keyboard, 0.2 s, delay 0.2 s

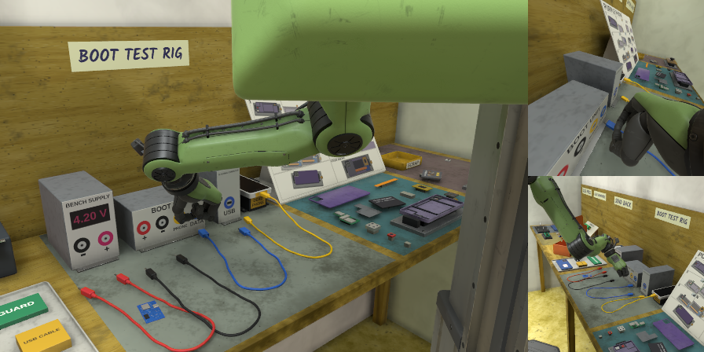R -150 373 822, -28 92 26, 73 3 69, 0, tips 17 41 106, 19 53 108, 7 44 68, -10 42 60. Base. Camera 426, 0 32 95, 100 0 0

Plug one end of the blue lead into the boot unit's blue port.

> d13 f17 w12 e5 thumb 0 -9 0 index -1 8 1 middle 0 -1 3 ring 0 -1 4
